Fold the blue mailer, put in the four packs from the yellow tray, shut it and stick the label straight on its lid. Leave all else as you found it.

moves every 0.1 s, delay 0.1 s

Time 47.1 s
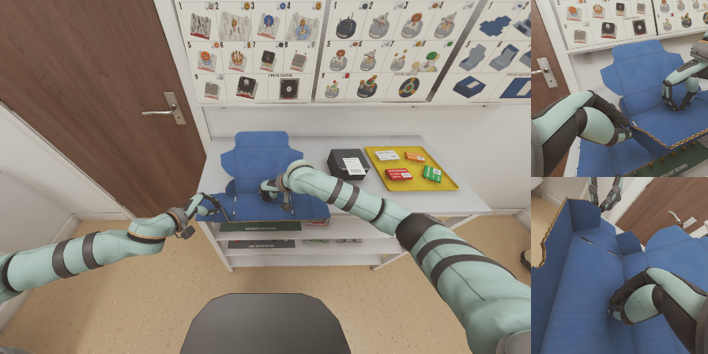C549 R501632339500600500418500557002t513532604i518547605m503547605e584593291 L461621324561576522505524403002t513468605i518454606m503453605e372578257 E500545

Rt503499501 L497499499502498503500t500508500i500492500m500492500
L494498497505495506500t500513500i500487500m500488500
L491498496506493510500t500517500i500483500m500487500
L488498495507492512500t500518500i500482500m500486500
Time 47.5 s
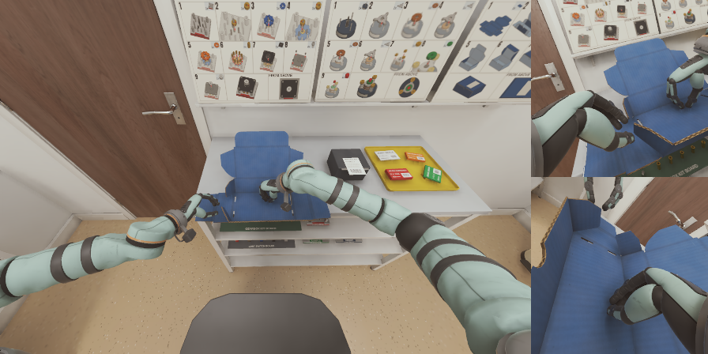C549 R501632339500600500418500557002t513532604i518547605m503547605e584593291 L458620324554579529508529405020t512477605i518444606m503444605e372579256 E500545

Ri500501501 L488498495508492513500t500517500i500483500m500485500e501508493
L488498495508492513500m500486500e503509494
Rt503499501 L488499495508492513500e504512493
L488501495508491513500e506516492
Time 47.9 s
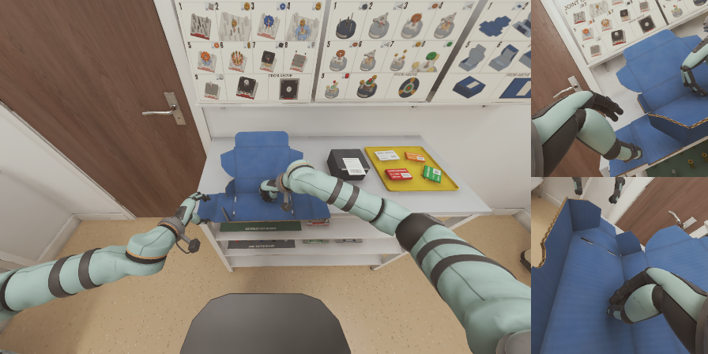C549 R501632339500600500418500557002t513532604i518546605m503547605e584593291 L452620322533583544512542410056t512495605i518426606m503427606e372582253 E500545

L490503496508491512500
L491505497509491512500
L493510497509490512500
Rt503498501 L495515497508490512500
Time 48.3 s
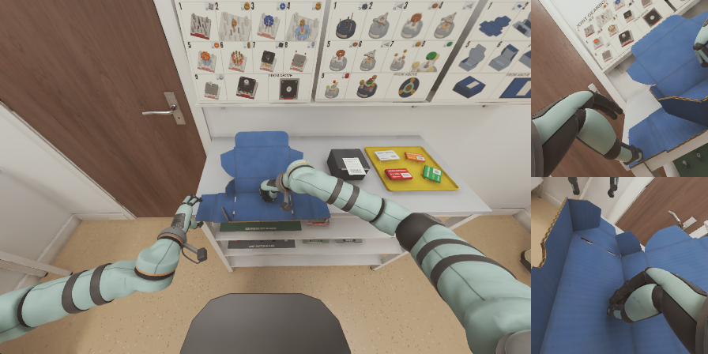C549 R501632339500600500418500557001t513533604i518546605m503547605e584593291 L447622321511581558515556419059t512497605i518425606m503424605e376590249 E500545

L498522498508490511500e522529493
L501527499508489510500e525530495
L503522506507491508500
Ri500502500 L502514513505494506500
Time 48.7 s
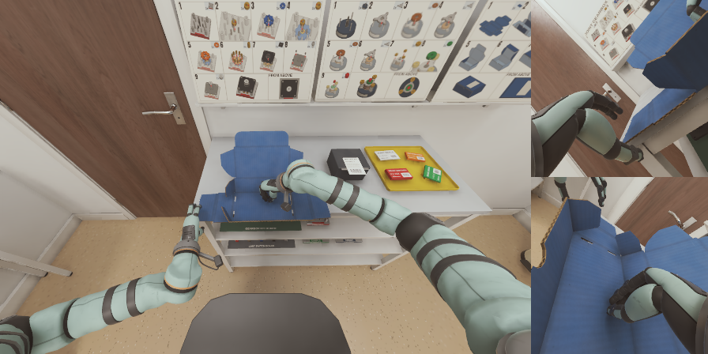C549 R501632339500600500418500557001t513533605i518547605m503547605e584593291 L445632321488573567517568429059t512497605i518425606m503424605e385603245 E500545

L500506517503497503500
L499500518502499501500
Rt502497501 L499493514502499500500
L498487508
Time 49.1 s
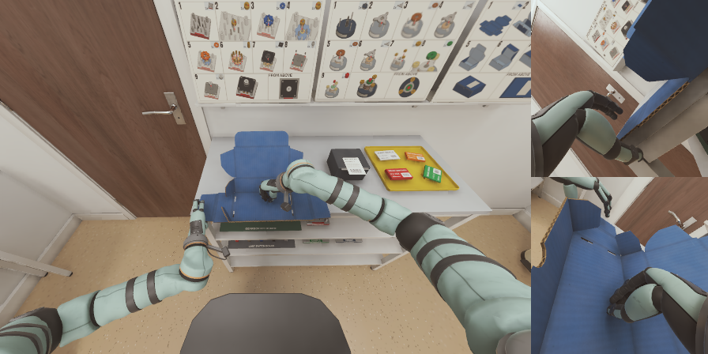C549 R501632339500600500418500557002t513533605i518548605m503547605e584593291 L445634328482568571517573434059t512497605i518425606m503424605e391608249 E500545

L498482504500499500500
Ri500500501 L498479501500498500500e498496504
Rt502496501 L500476501499498500500
Ri500499500 L504473502498498500500
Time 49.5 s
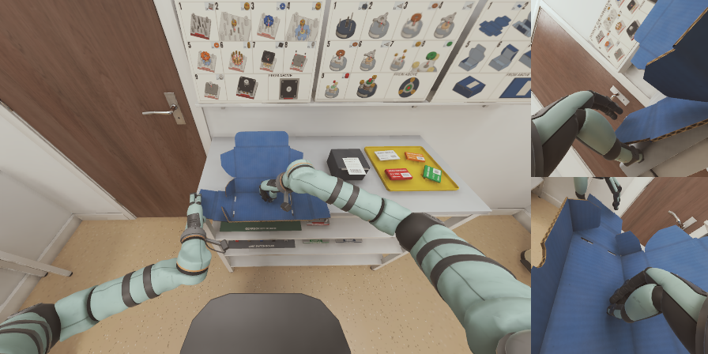C549 R501632339500600500418500557002t513533605i518547606m503547605e584593291 L444626330480568570518573434061t512498605i518425606m503424605e390607250 E500545

L508472501498499499500t501498500
L511472501
L515474501499499500500e515508512
L519476501498499500500e519510515
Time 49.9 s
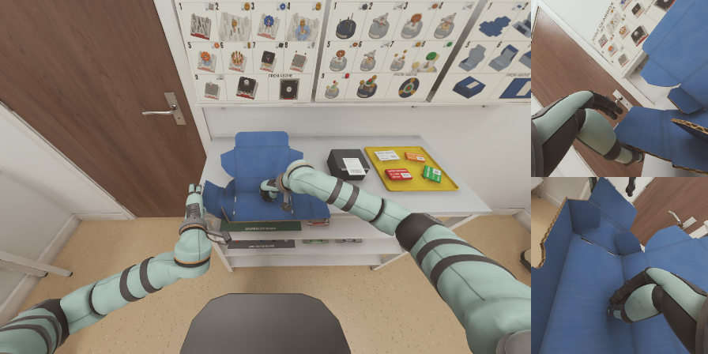C549 R501632340500600500418500557002t513532605i518547606m503547605e584593291 L448615330480570568520571432060t512497605i518425606m503424605e393608252 E500545

L522479502
L524482502499500499500
L526486501498500499500
L527489501497500499500
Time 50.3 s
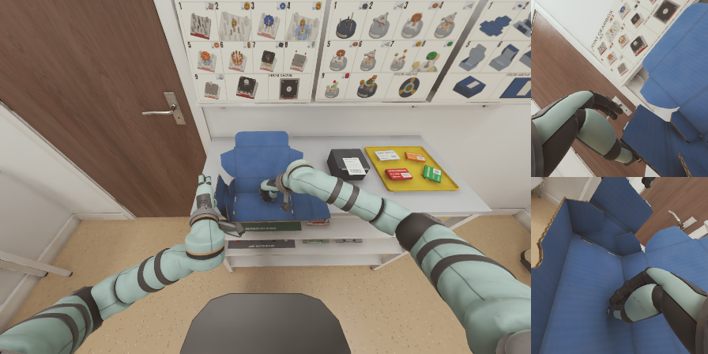C549 R501632339500600500418500557002t513532605i518547605m503547605e584593291 L458606330480572566520569431060t512497604i518425606m503424605e404613258 E500545

L527494502497500499500e530507512
L526498503497500499500e527505512
L522500503497500499500
L517501502
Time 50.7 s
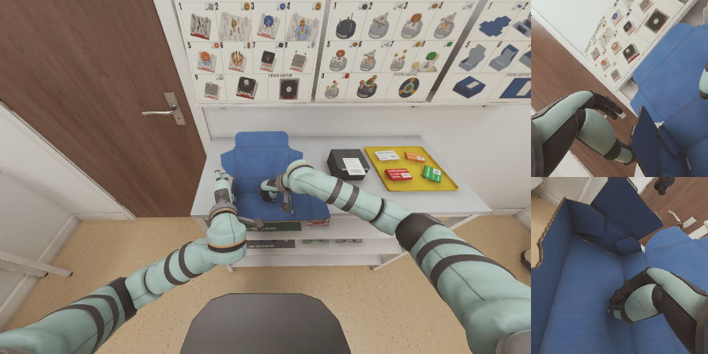C549 R501632339500600500418500557002t513532605i518547606m503547605e584593291 L470605331481576563521565428059t512497605i518425606m503424605e417617263 E500545

L509500501
Rt502497500 L503499500
Lt503500500
Ri501500500
hold
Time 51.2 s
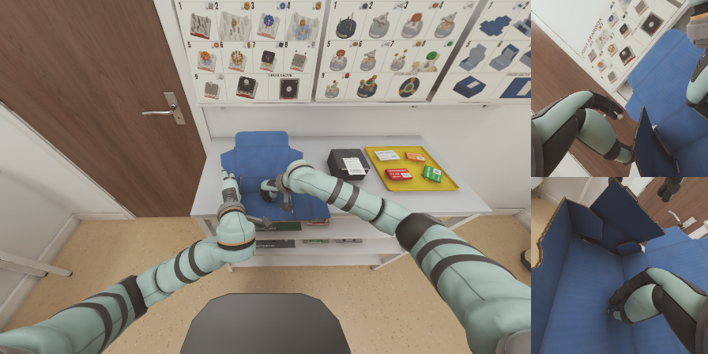C549 R501632339499600500418499557003t513531604i518546605m503547605e584593290 L473605332481576562521565427059t511496604i518425606m503424605e423618264 E500545

Lt503501500
Lt504501500
Rt501499501
hold
Ri500501500
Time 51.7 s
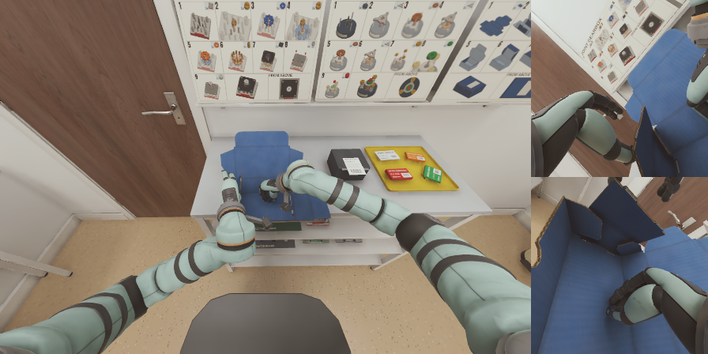C549 R501632339499600500418499557003t513531604i518546605m503547605e584593290 L473605331481576562521565427059t513496604i518425606m503424605e423618264 E500545

Rt501499501 Lt503501500
Ri499500500 Lt503502500
hold
Rt501499501
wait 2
Rt501498501
Lt503503500
hold
Lt502503500
hold
